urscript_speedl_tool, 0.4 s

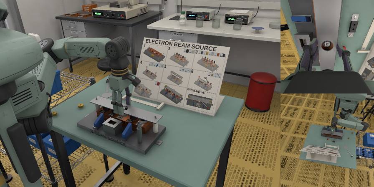R -93 505 805, 0 100 0, 54 0 84, 55. Base. Camera 595, -2 49 87, 100 5 0

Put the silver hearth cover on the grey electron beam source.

speedl(in_tool([-0.002, 0.000, 0.021, 0.00, 0.00, 0.00]), a=5)
rq_move(162)
set_base([0.000, 0.000, 0.000])
